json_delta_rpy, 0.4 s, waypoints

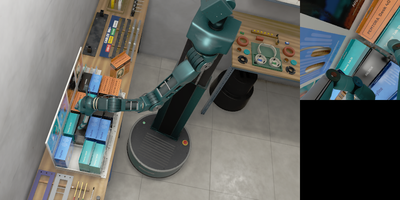R 468 -446 245, 13 -51 -85, -21 82 -53, 112, tips 0 28 101, 72 41 152, -71 41 152. Base. Camera 1040 0 1594, -52 -9 -85, -41 90 15

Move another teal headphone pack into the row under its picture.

{"arm": {"position": {"x": 27.3, "y": 1.9, "z": 0.4}, "rotation": {"roll": 0.2, "pitch": -0.5, "yaw": 2.0}, "thumb": {"thumb_x": 0.0, "thumb_y": 1.2, "thumb_z": 2.8}, "index": {"index_x": 0.2, "index_y": -0.5, "index_z": 0.1}, "middle": {"middle_x": 0.1, "middle_y": 0.0, "middle_z": 0.1}}}
